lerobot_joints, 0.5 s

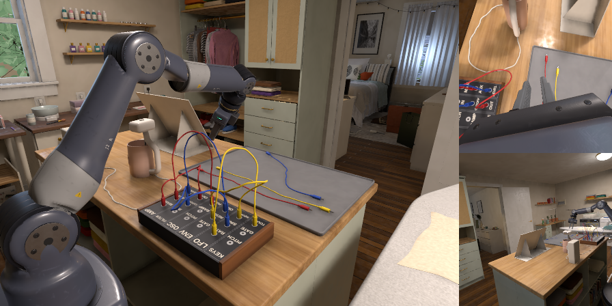R joints 0 44 52 33 84 60, 625 123 201, 1 54 -84, 89 38 25, 23. Torso joints 459. Base. Camera -20 -544 470, 69 64 -34, 68 -74 -1
{"j1.pos": -0.2, "j2.pos": 44.0, "j3.pos": 52.4, "j4.pos": 33.0, "j5.pos": 84.0, "j6.pos": 59.8, "grip.pos": 21, "t1.pos": 458.9, "forward.pos": 0.0, "left.pos": 0.0, "turn_left.pos": 0.0}

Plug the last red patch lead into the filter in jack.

{"j1.pos": -8.1, "j2.pos": 59.3, "j3.pos": 41.7, "j4.pos": 44.8, "j5.pos": 77.9, "j6.pos": 79.0, "grip.pos": 21, "t1.pos": 458.9, "forward.pos": 0.0, "left.pos": -0.1, "turn_left.pos": 0.0}
